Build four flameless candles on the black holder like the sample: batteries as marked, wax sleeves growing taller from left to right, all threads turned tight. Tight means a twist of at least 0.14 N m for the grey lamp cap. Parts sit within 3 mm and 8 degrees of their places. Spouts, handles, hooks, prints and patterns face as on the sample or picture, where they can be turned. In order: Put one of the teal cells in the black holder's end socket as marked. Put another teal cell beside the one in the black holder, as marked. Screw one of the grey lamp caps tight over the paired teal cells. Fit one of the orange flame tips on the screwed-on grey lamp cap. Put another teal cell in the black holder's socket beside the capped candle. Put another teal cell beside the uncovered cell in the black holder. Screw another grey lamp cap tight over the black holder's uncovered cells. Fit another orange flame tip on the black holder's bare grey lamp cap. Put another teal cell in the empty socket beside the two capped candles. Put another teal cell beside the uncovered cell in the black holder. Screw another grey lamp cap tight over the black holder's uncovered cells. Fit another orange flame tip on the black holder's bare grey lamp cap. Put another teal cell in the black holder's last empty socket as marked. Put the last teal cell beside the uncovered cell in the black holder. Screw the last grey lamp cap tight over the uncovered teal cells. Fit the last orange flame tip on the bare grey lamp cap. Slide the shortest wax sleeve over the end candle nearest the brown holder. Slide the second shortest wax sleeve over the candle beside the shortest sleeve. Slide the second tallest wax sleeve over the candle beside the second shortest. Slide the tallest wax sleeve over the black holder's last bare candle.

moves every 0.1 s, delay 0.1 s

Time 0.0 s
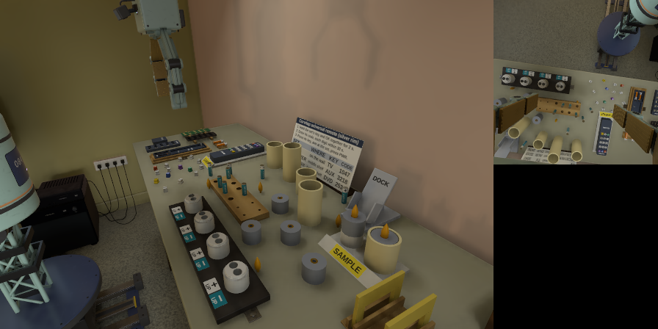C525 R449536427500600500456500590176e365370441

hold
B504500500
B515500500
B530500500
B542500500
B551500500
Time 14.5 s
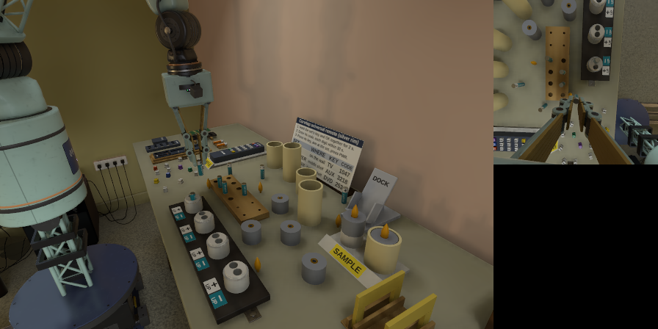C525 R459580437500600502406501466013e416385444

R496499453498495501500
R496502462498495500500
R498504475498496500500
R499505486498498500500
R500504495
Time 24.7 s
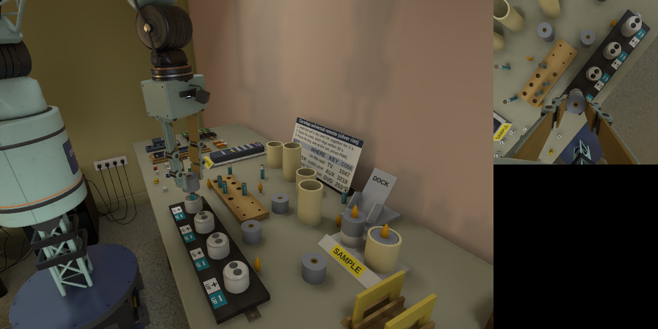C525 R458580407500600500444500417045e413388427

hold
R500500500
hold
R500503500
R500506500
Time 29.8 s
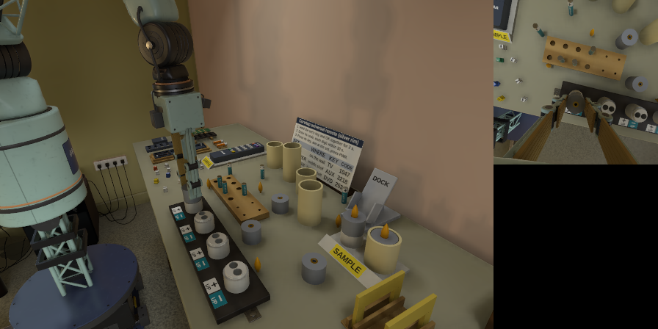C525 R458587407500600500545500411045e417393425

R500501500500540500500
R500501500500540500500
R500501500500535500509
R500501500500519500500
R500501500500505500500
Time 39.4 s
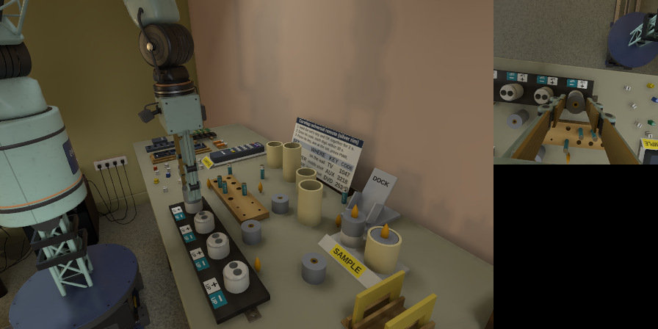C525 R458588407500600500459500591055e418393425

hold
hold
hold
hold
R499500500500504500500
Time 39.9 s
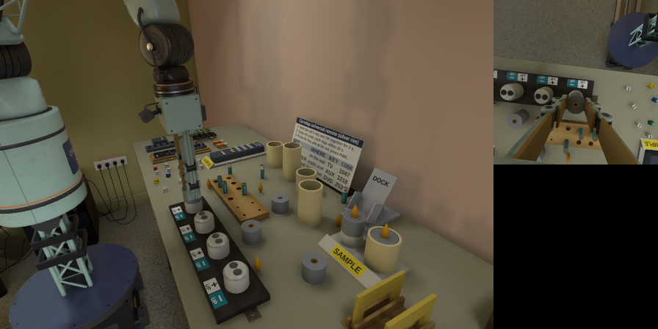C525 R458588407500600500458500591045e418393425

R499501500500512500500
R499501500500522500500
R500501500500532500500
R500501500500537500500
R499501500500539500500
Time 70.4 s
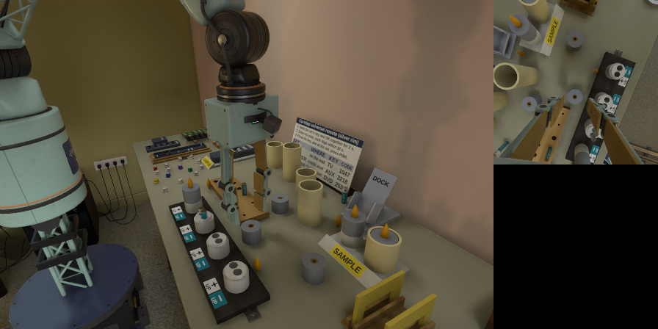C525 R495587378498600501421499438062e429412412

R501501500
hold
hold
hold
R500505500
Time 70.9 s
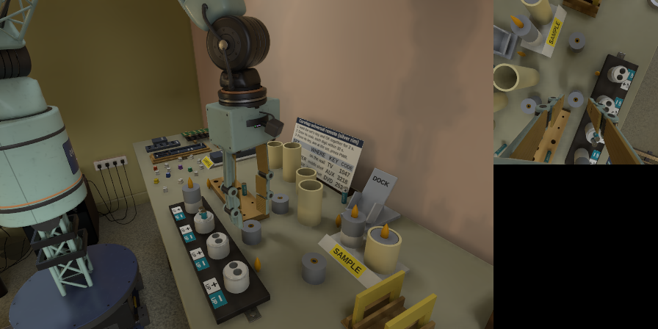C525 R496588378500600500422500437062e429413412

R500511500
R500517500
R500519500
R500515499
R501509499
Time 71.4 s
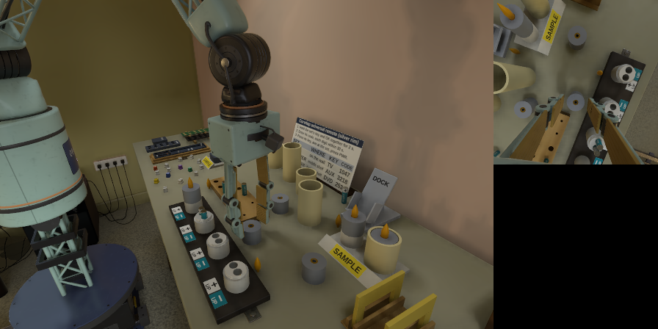C525 R496595378500600500422500437062e431417411

R500503500
hold
hold
R500500500500500500480
hold
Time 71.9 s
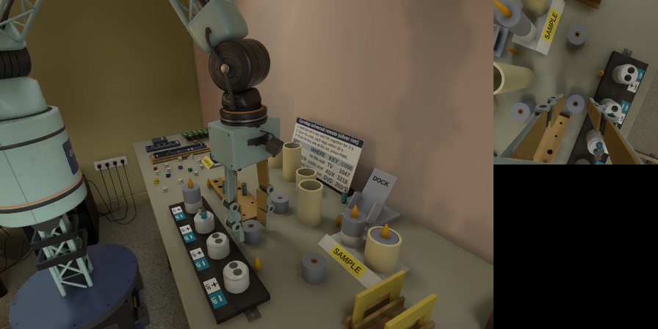C525 R496597378500600500422500437062e432419410

hold
hold
hold
hold
R500494500500499500500
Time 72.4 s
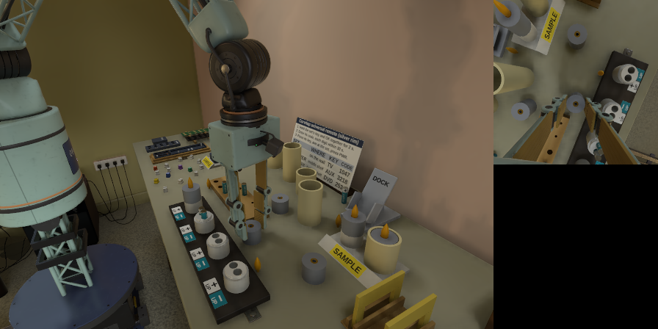C525 R496597378500600500422500437045e432419410

R499486501500497500500
R494473502500495500500
R488464503500495500500
R477463506501495501500
R467469508501495501500
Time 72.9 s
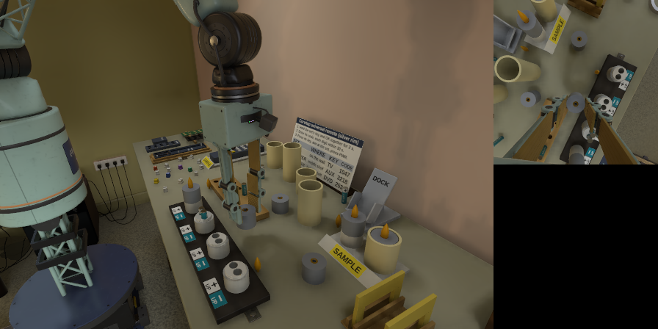C525 R494587379501600499426500432045e427410413

R459479510501494501500
R456486511501494502500
R462496510501494502500
R469502508501495503500
R481507505500496503500
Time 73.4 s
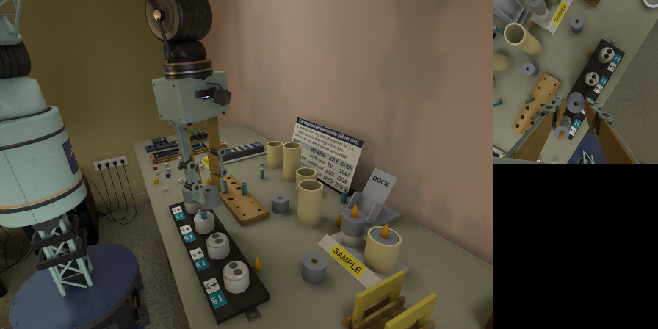C525 R472576385502600500435501424045e414393416

R492508502500497502500
R498506500
R500503500
hold
hold
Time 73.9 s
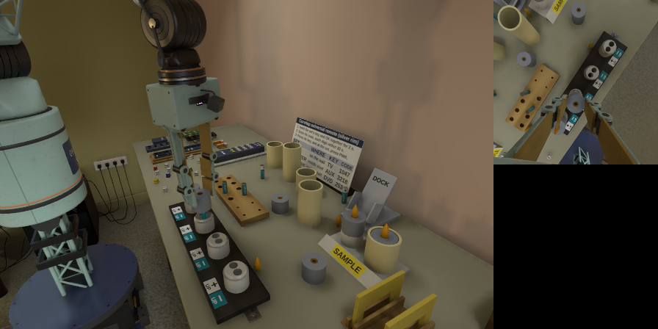C525 R468579386500600500438500422045e414394416

R500503500
R500506500
R500510500
R500511500
R501510500
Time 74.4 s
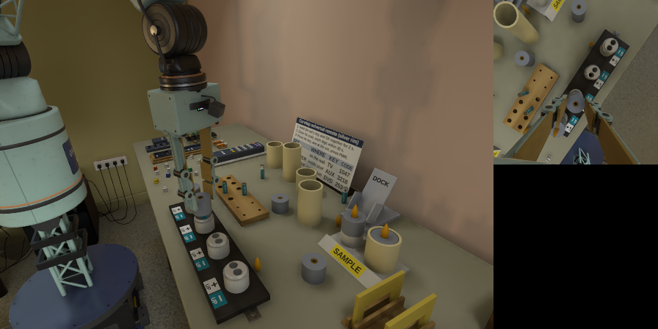C525 R468582386500600500437500422045e415396415

R500508500
R500505500
R500503500
R500501500
hold
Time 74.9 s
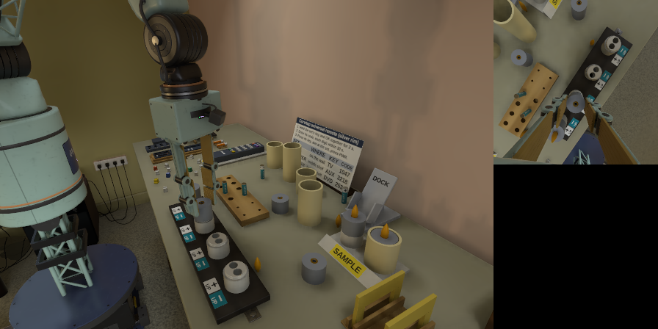C525 R468585386500600500437500422045e417398414

hold
R500502500500508500500
R500503500500518500500
R500503500500528500500
R500503500500536500500
R500503500500539500500
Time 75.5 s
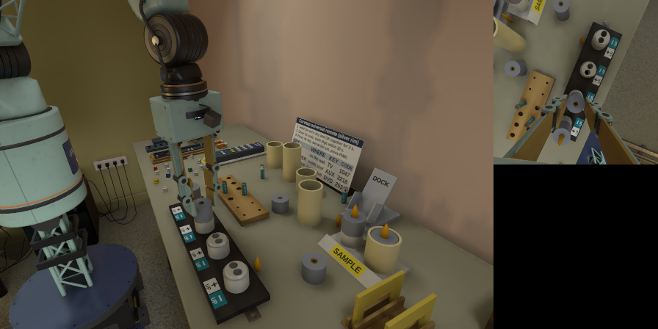C525 R468585386500600500420500440045e417398414

R500503500500540500500
R500503500500540500500
R500503500500540499500
R500503500500540500500
R501502500500540500500
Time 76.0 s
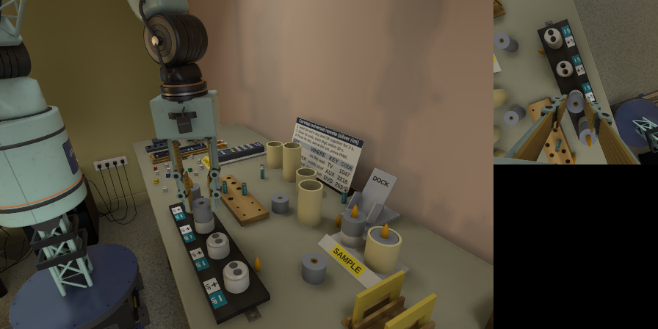C525 R468585386500600500401500511045e417398414

R501502500500540500500
R501502500500540499500
R500502500500540499500
R501502500500541500500
R501502500500540500500
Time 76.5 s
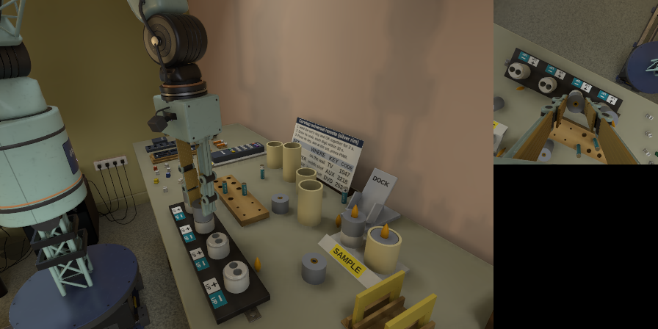C525 R468585386500600500436500577045e417398414

R501502500500540499500
R501502500500540499500
R501502500500540500500
R501502500500540500500
R501502499500540499500
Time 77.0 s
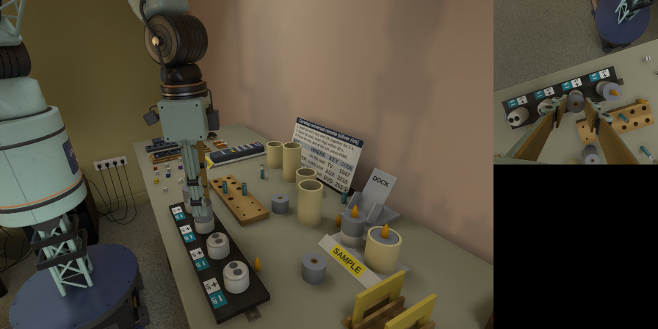C525 R468585386500600500508500600045e417398414

R501502499500540499500
R501502499500540499500
R501502500500540500500
R501502499500540500500
R501501499500540499500
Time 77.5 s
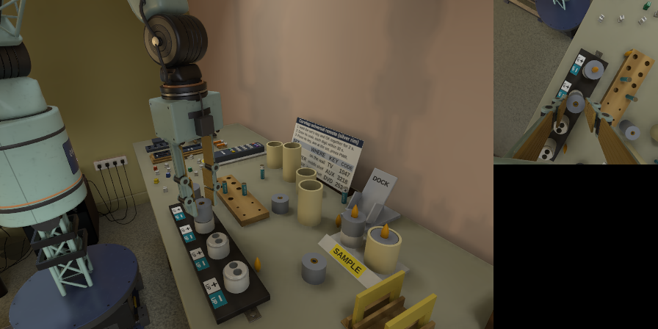C525 R468586386500600500575500567045e417398414

R501501499500540499500
R501501499500540499500
R501501499500540499500
R501501499500540500500
R500501499500540499500
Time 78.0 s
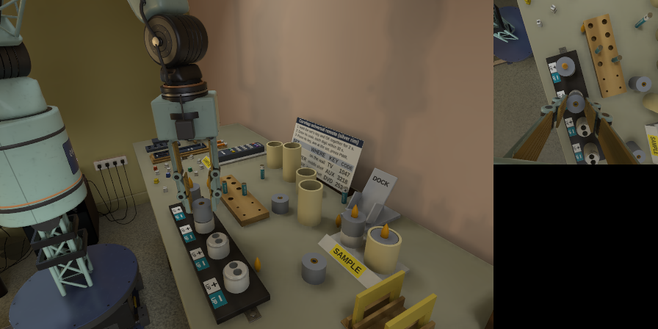C525 R468586386500600500600500497045e417398414

R500501499500540499500
R500501499500540500500
R500501499500540500500
R500501499500540500500
R500501499500540500500
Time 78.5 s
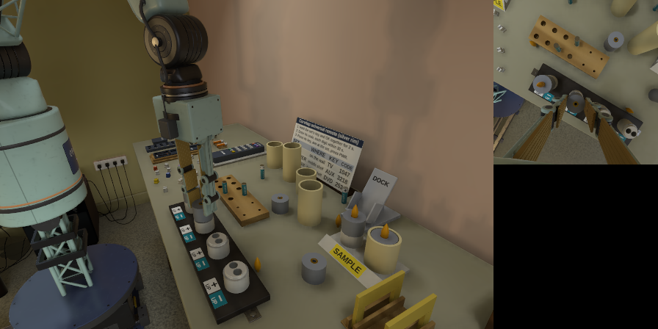C525 R468586386500600500570500428045e417398414

R500501500500540500500
R500501500500540500500
R500501499500540500500
R500501499500540500500
R500501500500534500510
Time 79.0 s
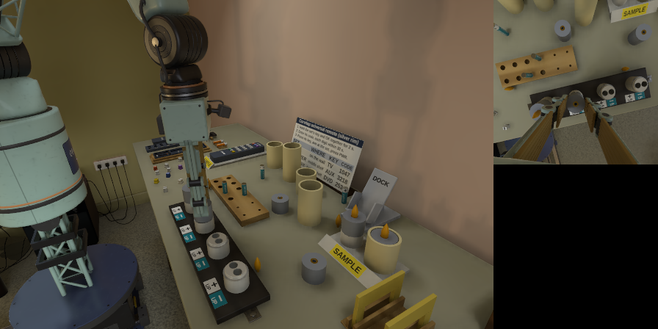C525 R468586386500600500500500400045e417398414

R500501500500519500509
hold
hold
hold
hold
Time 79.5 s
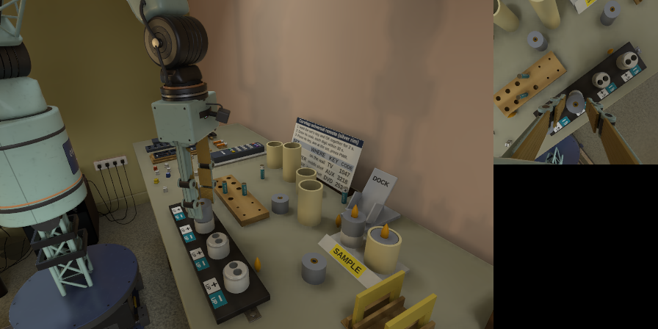C525 R468586386500600500468500405054e417399414

R500500500500495500500
R500500500500479500500
R500500500500465500500
R500500500500460500500
R500500500500460500500
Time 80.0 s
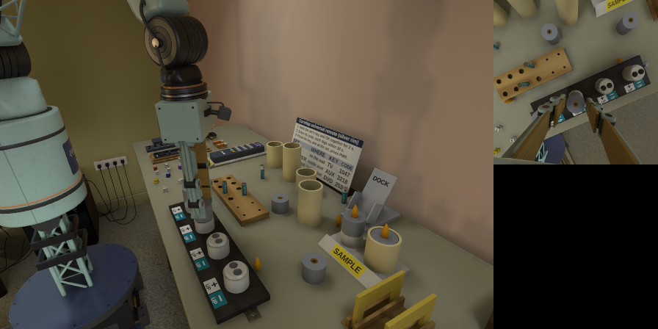C525 R468586386500600500497500400054e417398414

R500500500500460500500
R500500500500460500500
R500500500500460500500
R500500500500460500500
R500500500500460500500
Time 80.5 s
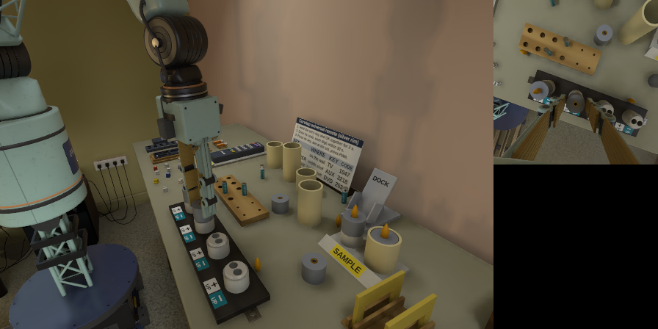C525 R468586386500600500568500426054e417398414

R500500500500460500500
R500500500500460500500
R500500500500460500500
R500500500500460500500
R500500500500461500500
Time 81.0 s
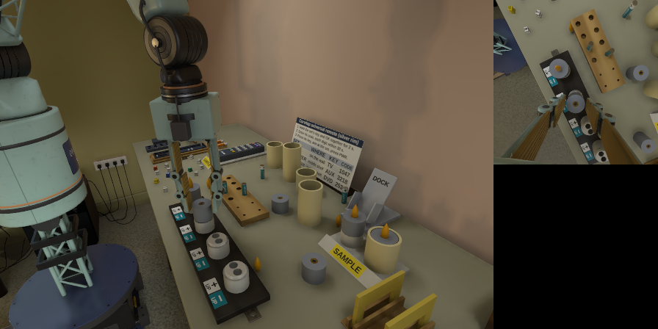C525 R468586386500600500600500495054e417398414

R500500500500461500500
R500500500500460500500
R500500500500460500500
R500500500500460500500
R500500500500460500500
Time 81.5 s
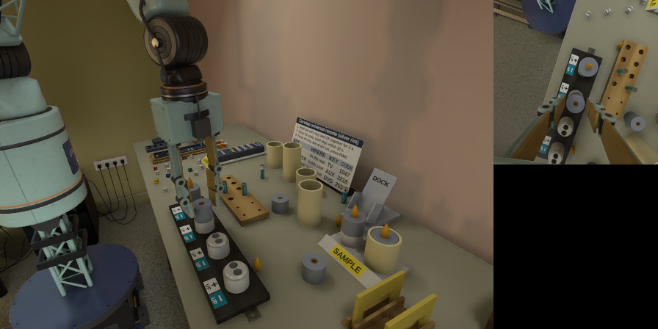C525 R468586386500600500575500566054e417398414

R500500500500460500500
R500500500500460500500
R500500500500461500500
R500500500500472500500
hold
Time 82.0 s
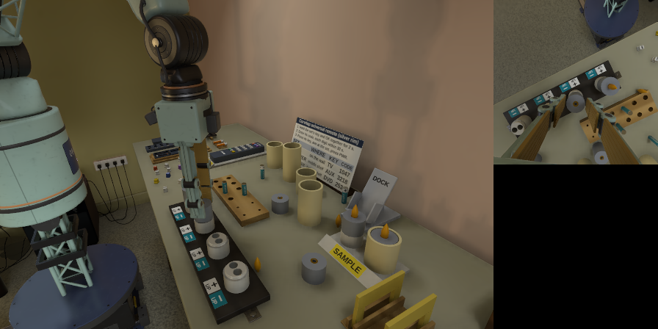C525 R468586386500600500515500599054e417399413

R500500500500498500500
R500500500500500500488
hold
hold
hold
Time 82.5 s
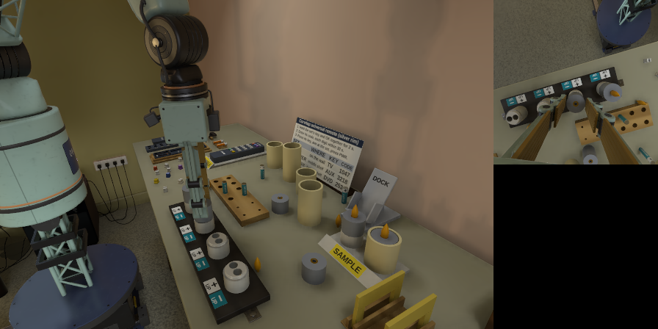C525 R468586386500600500497500600047e417399413

hold
hold
R500501500500508500500
R500501500500518500500
R500501500500528500500
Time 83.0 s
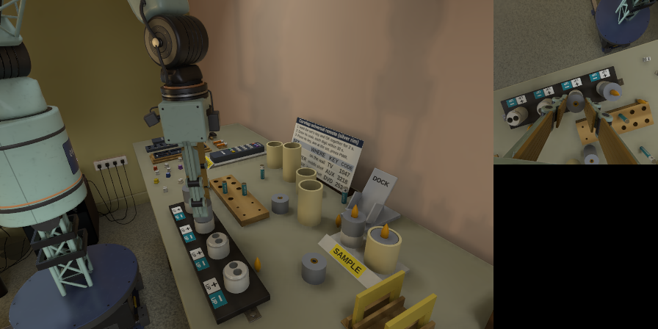C525 R468586386500600500502500600045e417399413

R500501500500537500500
R500501500500540500500
R500501500500540500500
R500501500500540500500
R500501500500540500500
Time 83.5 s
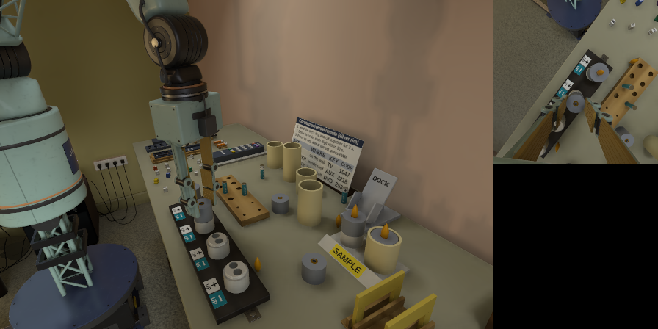C525 R468586386500600500564500577045e417399413

R500501500500540500500
R500501500500540500500
R500501500500540500500
R500501500500540500500
R500501500500540500500
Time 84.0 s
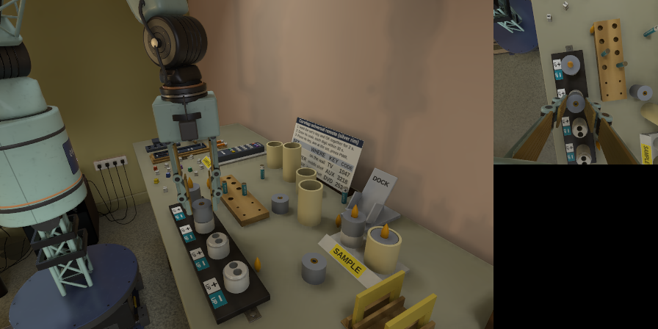C525 R468586386500600500600500510045e417398413

R501501500500540500500
R501501500500539500500
R501501500501540500500
R501501500501540500500
R501500500500540500500
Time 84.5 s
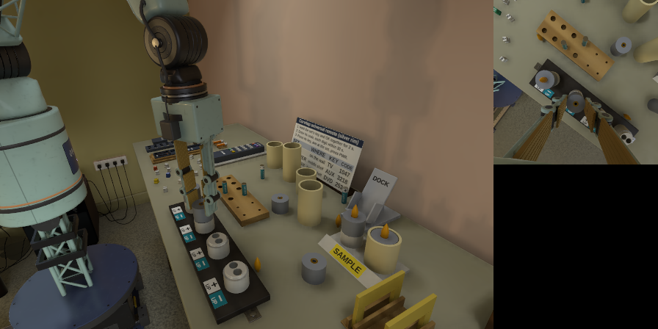C525 R468586386500600500578500438045e417399414

R501500500500540500500
R501500500501540500500
R501500500501540499500
R501500500500540500500
R501500500500540500500
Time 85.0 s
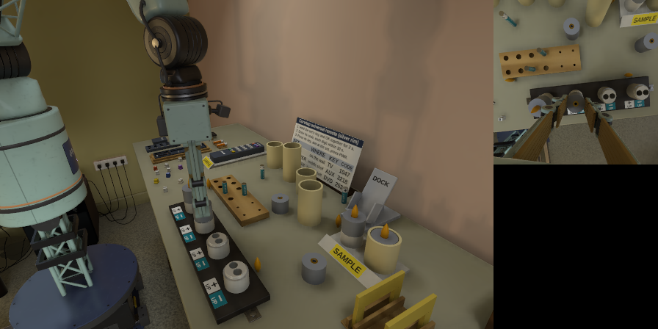C525 R468586386500600500520500402045e417398414

R501500500500532500510
R501500499500516499509
hold
hold
R500500501500492500500
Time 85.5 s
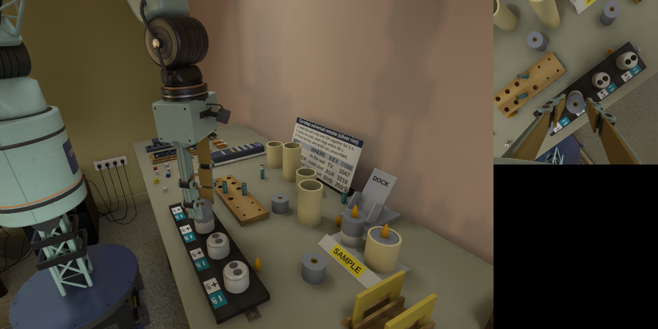C525 R468586386500600500468500405054e418399414

R500500501500476500500
R500500500500464500500
R500500500500461500500
R500500500500461500500
R500500500500460500500
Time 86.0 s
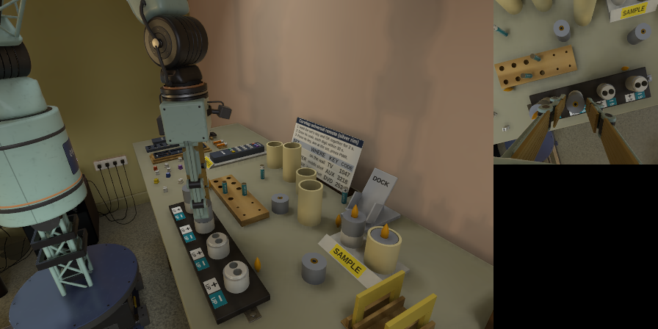C525 R468586386500600500514500401054e417399414

R500500500500460500500
R500500500500461500500
R500500500500461500500
R500500500500461500500
R500500500500461500500
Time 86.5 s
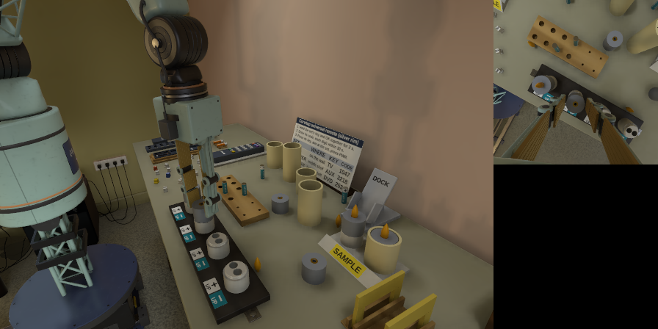C525 R468586386500600500574500433054e417399414

R500500500500461500500
R500500500500461500500
R499500500500461500500
R499500500500461500500
R500500499500461500500
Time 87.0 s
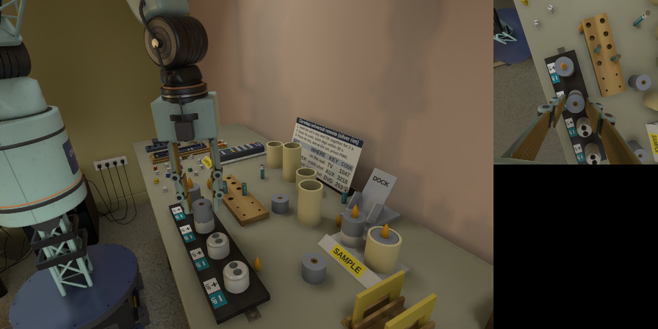C525 R468586386500600500600500509054e417399413

R501500499500460500500
R500500500500461500500
R500500500499461500500
R500500500499461500500
R500500501500461500500
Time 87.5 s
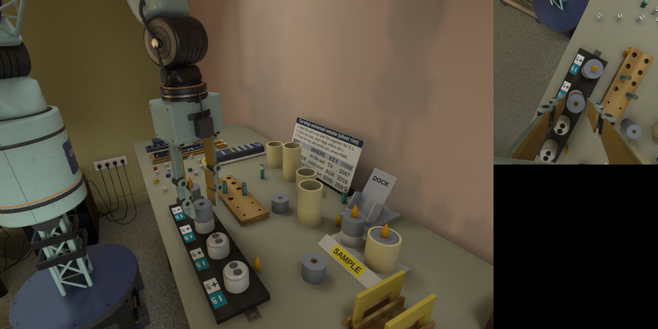C525 R468586386500600500565500576054e417399413

R500500500500461500500
R500500500500461500500
R500500500500461500500
R500500500500461500500
R500500500500468500500
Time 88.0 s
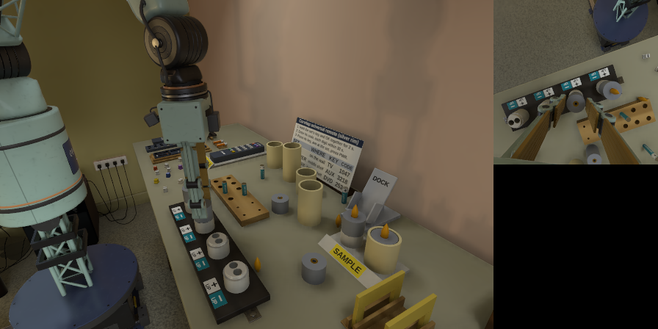C525 R468586386500600500496500600054e417399414

R500500500500484500500
hold
hold
R500500500500501500489
hold
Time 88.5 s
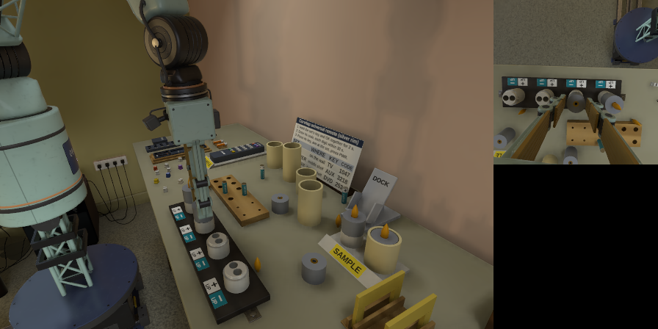C525 R468586386500600500467500594054e417399413

R500500500500500500500
hold
hold
R500501500500500500497
R500501500500504500500
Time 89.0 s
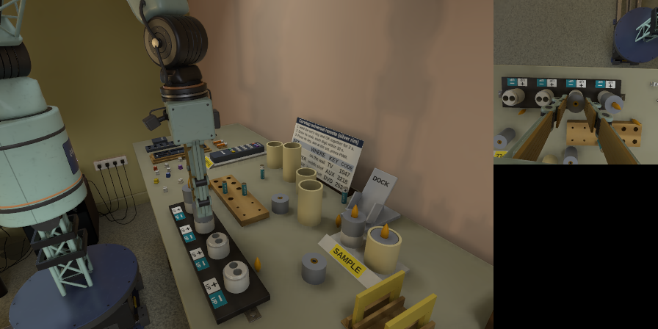C525 R468586386500600500467500594046e417399414

R500501500500511500500
R500502500500521500500
R500502500500532500500
R500502500500538500500
R500502500500540500500
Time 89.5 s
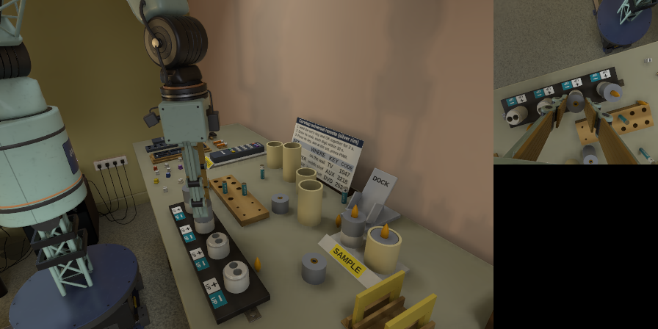C525 R468586386500600500505500600045e417399414

R500501500500540500500
R500501500500540500500
R500501500500540500500
R500501500500540500500
R500501500500540500500
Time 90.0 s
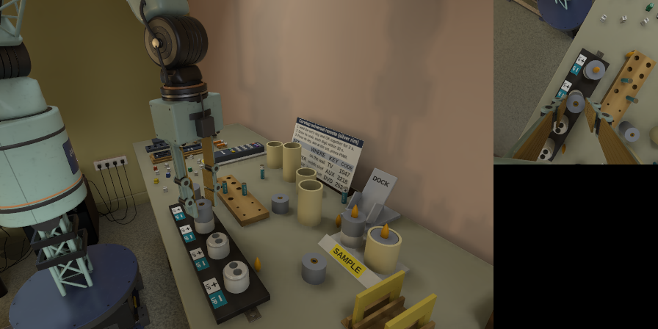C525 R468586386500600500573500569045e417399414

R500501500500540500500
R500501500500539500500
R500501500500539500500
R500501500500540500500
R500501500500540500500
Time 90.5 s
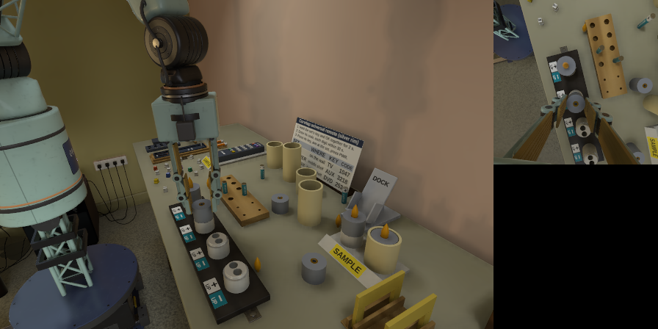C525 R468586386500600500600500507045e418399414

R500501500500540500500
R500501500500539500500
R500501500500539500500
R500501500500539499500
R501501500500539499500
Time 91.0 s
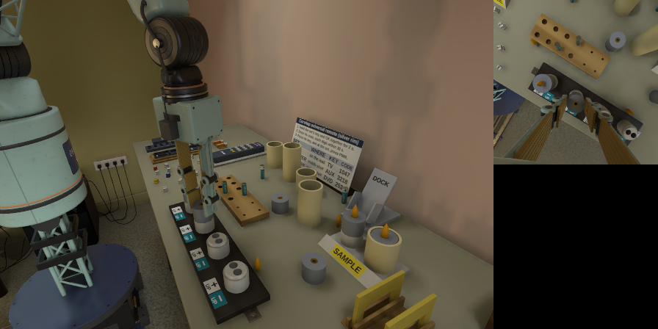C525 R468586386500600500571500430045e418399414

R501501500500540500500
R501501500500540500500
R501501500500538500500
R500500499500526500500
R500500499500511500500
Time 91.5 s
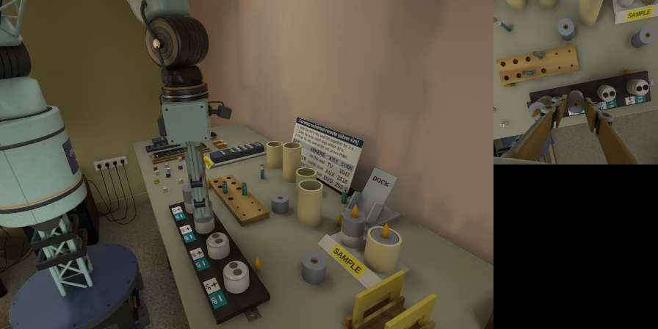C525 R468586386500600500508500400046e418399414

R500500500500504499500
hold
hold
R500500500500502500510
hold
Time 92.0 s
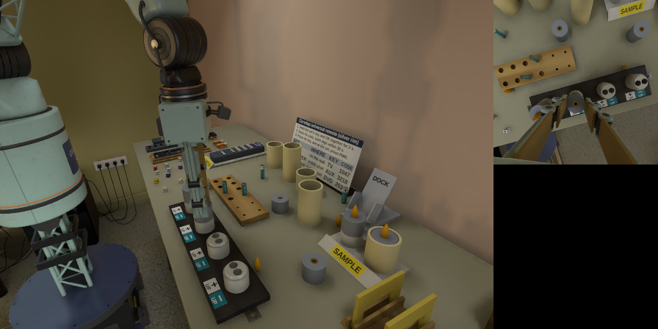C525 R468586386501600500504500400045e417399413

hold
hold
hold
hold
R500493500
R500484501500499501500
